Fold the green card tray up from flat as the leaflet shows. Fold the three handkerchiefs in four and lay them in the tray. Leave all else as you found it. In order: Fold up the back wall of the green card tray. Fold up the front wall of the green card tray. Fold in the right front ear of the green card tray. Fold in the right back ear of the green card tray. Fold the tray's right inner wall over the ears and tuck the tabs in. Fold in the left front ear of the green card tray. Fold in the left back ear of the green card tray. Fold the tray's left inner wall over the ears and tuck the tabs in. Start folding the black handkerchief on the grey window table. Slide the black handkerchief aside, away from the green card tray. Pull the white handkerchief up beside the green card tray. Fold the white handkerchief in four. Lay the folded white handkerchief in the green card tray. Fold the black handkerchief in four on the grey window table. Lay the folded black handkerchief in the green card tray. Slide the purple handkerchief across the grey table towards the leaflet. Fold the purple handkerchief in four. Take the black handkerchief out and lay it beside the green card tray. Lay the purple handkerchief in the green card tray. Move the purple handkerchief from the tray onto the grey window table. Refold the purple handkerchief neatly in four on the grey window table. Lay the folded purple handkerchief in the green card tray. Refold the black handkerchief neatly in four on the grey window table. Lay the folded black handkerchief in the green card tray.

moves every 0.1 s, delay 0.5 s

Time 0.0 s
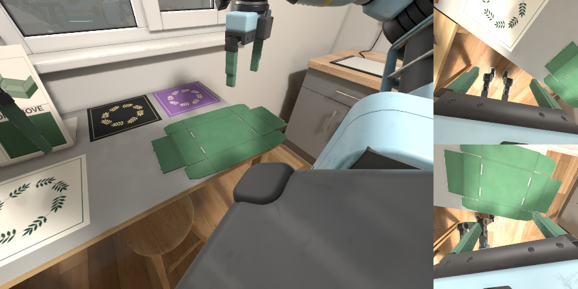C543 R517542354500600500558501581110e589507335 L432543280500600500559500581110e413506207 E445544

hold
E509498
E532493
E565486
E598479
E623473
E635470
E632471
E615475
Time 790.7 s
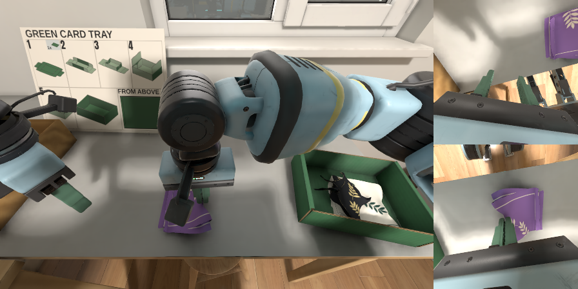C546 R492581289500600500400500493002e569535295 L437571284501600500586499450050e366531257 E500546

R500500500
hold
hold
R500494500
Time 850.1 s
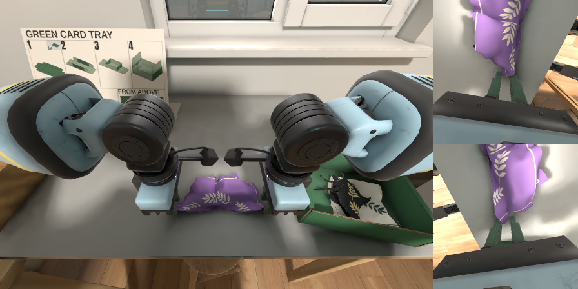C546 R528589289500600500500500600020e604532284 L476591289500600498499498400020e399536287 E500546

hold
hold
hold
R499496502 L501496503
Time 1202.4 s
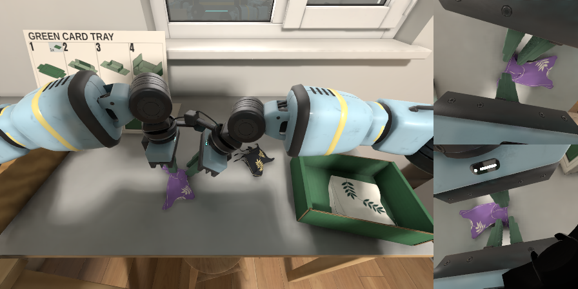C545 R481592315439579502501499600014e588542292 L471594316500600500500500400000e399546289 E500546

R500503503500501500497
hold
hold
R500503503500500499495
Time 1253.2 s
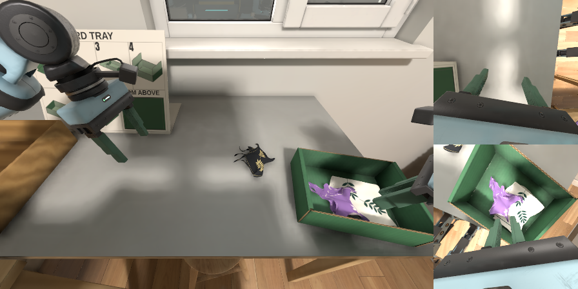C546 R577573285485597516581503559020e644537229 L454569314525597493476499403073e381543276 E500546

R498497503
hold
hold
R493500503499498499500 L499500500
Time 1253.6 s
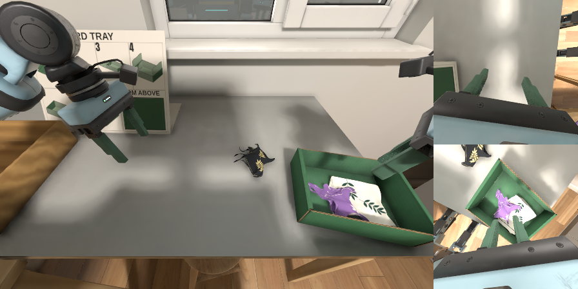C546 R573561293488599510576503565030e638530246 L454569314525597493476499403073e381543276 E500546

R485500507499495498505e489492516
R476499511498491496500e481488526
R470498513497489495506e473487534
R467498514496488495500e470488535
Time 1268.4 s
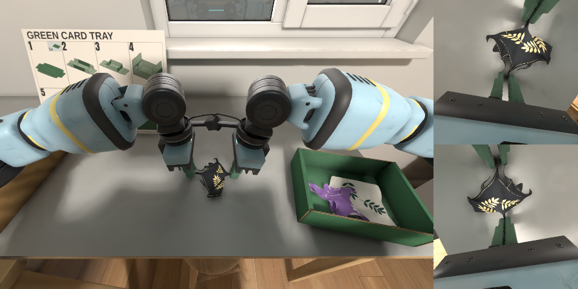C546 R511592310480598497501503600002e595542289 L484593313511599499500499400012e405549290 E500546

L510496488
L507499492
hold
hold
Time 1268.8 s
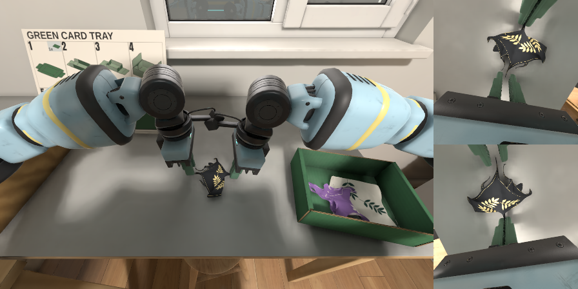C546 R511592310480598497501503600002e595542289 L484589313511599499500499400015e405547290 E500546

hold
L500502499
L500505498500500500497
L500508497
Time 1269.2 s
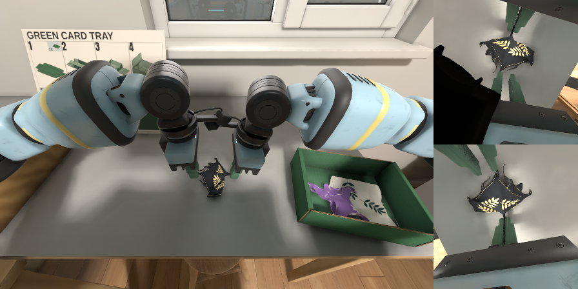C546 R511592310480598497501503600002e595542289 L487587308510599499500499400015e407546291 E500546

L500510496
L500511496
L500510497
L500508499
L500506500
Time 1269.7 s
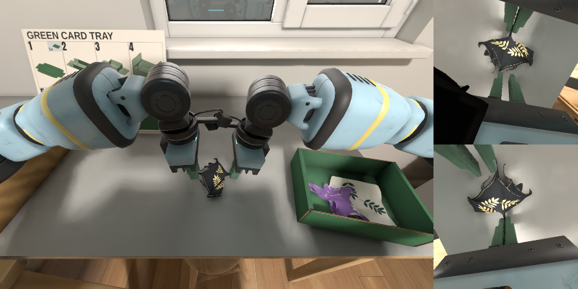C546 R511592310480598497501503600002e595542289 L487588308511599499500499400012e407547291 E500546

L500504500
hold
hold
hold
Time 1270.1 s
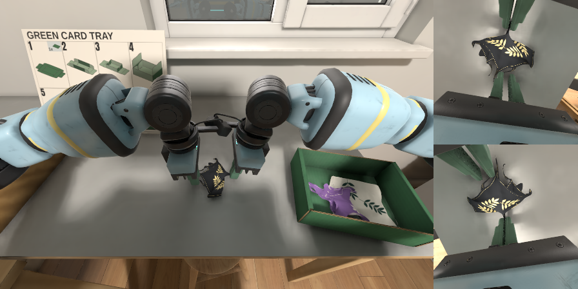C546 R511592310480598497501503600002e595542289 L487592306511599499500499400012e407550291 E500546

L502501500500500501500
L504501499500500502500
hold
hold
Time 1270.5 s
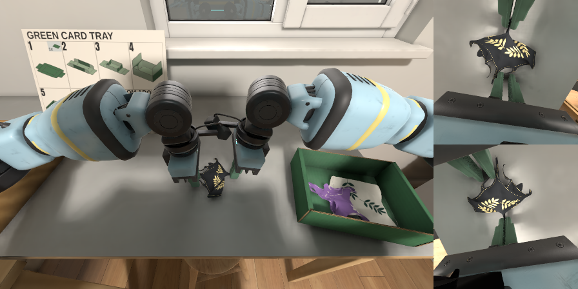C546 R511592310480598497501503600002e595542289 L487594306511599499500499400012e407551291 E500546

L500500500
hold
hold
L500501500
hold
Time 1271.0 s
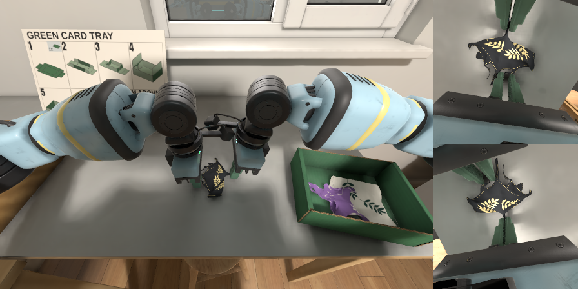C546 R511592310480598497501503600002e595542289 L488594306509600499500499400012e408550291 E500546

L500502500
hold
L500502500500500500496
hold
hold
L500501499
L500501499499500500494
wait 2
L500502499
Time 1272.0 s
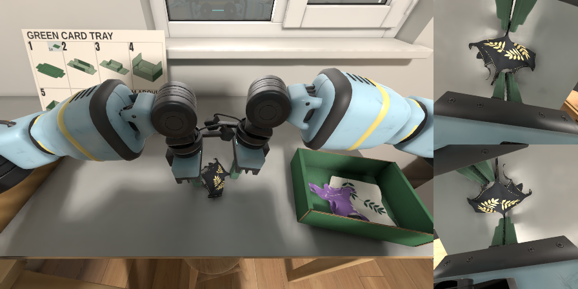C546 R511592310480598497501503600002e595542289 L488594306509600500500500400006e408550291 E500546

hold
hold
L500501499
hold
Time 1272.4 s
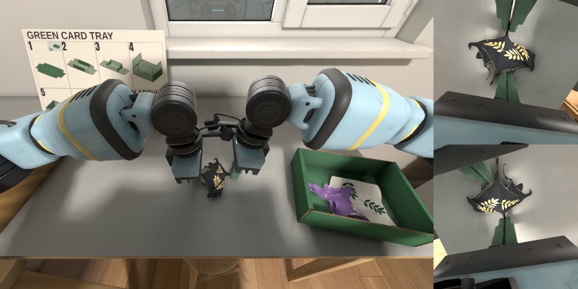C546 R511592310480598497501503600002e595542289 L488594306509600499500499400000e408550291 E500546

hold
L499501500
L497500500
L494499501
L492499502
L492499502500500499500
L492500502
L492500502
L493500502500500499500
L494500502
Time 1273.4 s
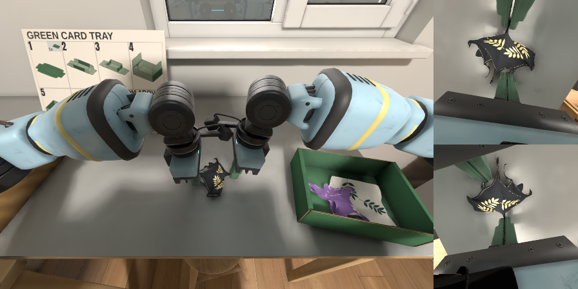C546 R511592310480598497501503600002e595542289 L487594306509600499500499400000e407550291 E500546

L495500501
hold
hold
hold
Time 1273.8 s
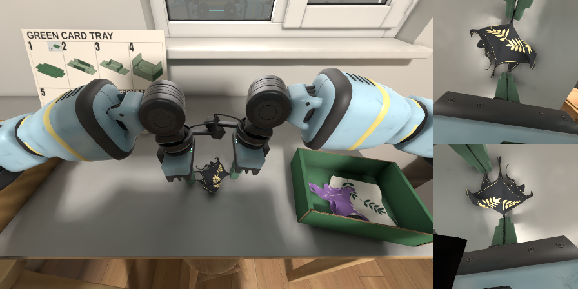C546 R511592310480598497501503600002e595542289 L484594307510600499500499400000e404551290 E500546

hold
L499500502
L499500503
L499500503
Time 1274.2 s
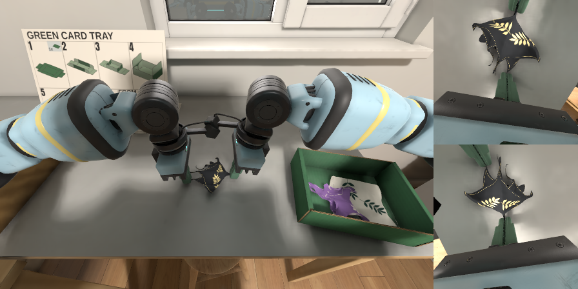C546 R511592310480598497501503600002e595542289 L482594308511599499500499400000e402551289 E500546

L500500503500500500510
L500500502500500500507
hold
L500499500500500500505
L500498500
L500496500
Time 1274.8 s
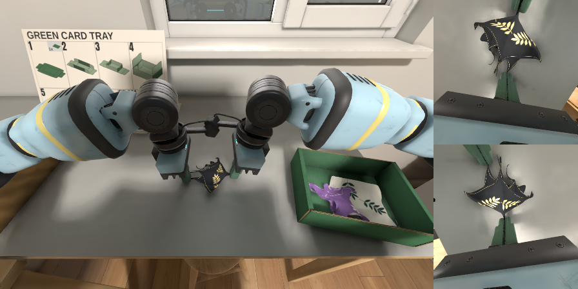C546 R511592310480598497501503600002e595542289 L481594308511599499500499400000e402551289 E500546

L500493500
L500488500
L501486499
L502487498
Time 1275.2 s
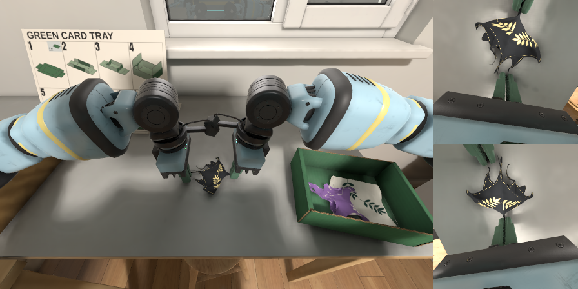C546 R511592310480598497501503600002e595542289 L481594309511599499500499400009e402551289 E500546

L503489497500500499506
L504489496500498498500
L505489496500494498508
L506492496501490499500
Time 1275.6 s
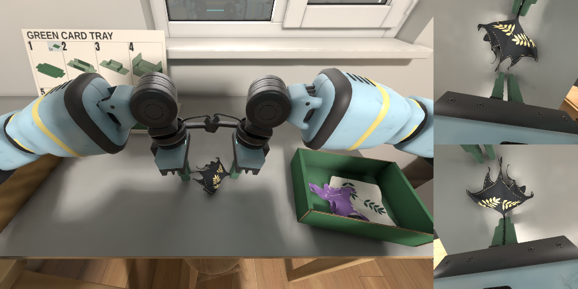C546 R511592310480598497501503600002e595542289 L481590309511599499500499400009e402549289 E500546

L506495497501487499507
L506496498500486498500
L506497499500486498508e502495501
L506497499500486499500
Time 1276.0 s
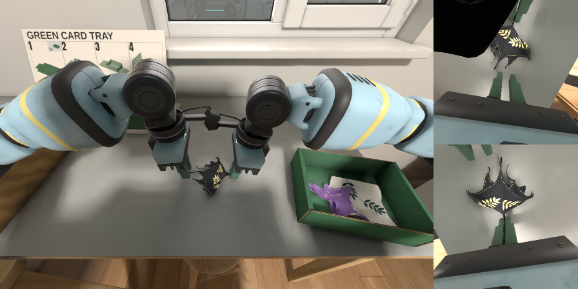C546 R511592310480598497501503600002e595542289 L482585308512599499501499400015e403547289 E500546

L506497498501485499507
L505497498501485499500
L505497498500487499504
L504498499500489499500
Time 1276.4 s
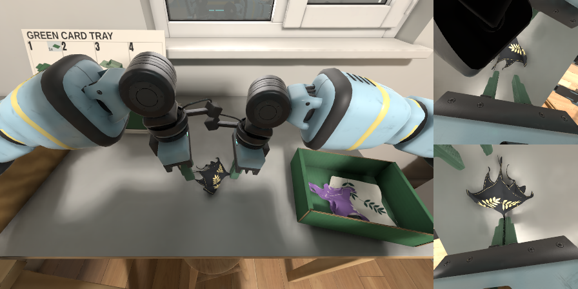C546 R511592310480598497501503600002e595542289 L485582306514599502517500401029e404546290 E500546

L503499499500492499500
L502499499500496499500
hold
L500500500
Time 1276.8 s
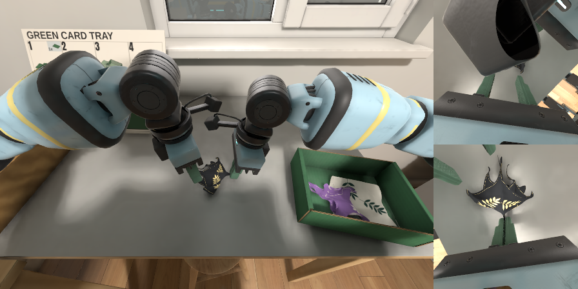C546 R511592310480598497501503600002e595542289 L487581306515599506538500407044e405544290 E500546

hold
R500500500500500500510
R500501500500500500506
R500501500500500500506
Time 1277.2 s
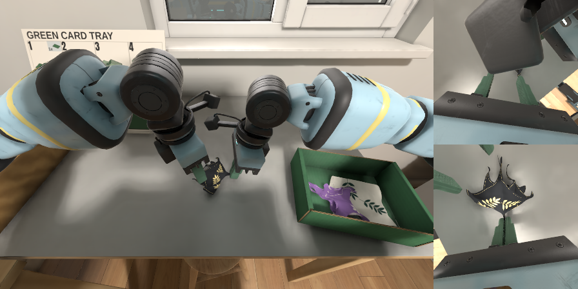C546 R511592310480598497501503600002e595542289 L489580305515598508551499414048e406544291 E500546

hold
hold
R500498500
R500495500
R500491500
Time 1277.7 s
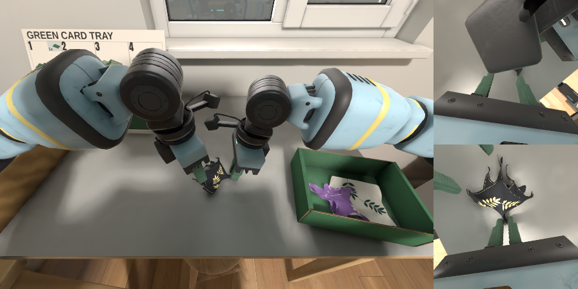C546 R511592310480598497501503600011e595542289 L489580305516598508551499414048e406544291 E500546

R500490500
R500493500
hold
hold
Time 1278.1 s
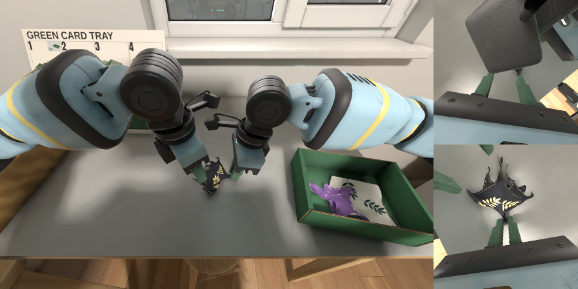C546 R511591310480598497501503600012e595542289 L489580305516598508551499414048e406544291 E500546

hold
R499499500500497501500 L501500501501500499500
R499498501500494502503 L502500502501500498496
R499497502499490503500e500499500 L502501502502501497500
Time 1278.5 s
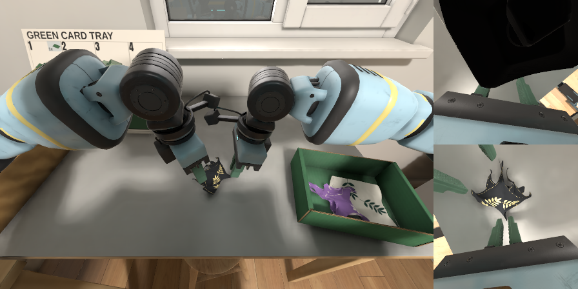C546 R511588310480598497501503600012e595541289 L489580305516598508551499414048e406544291 E500546

R499497502499488503500 L503501502503501496500
R499496501499487503500 L504501503503501495500
R499496501499487504500 L504502503503501495495
R498496502499487504500 L504503502502501496500
R497497502500487503508 L504502502502501496500
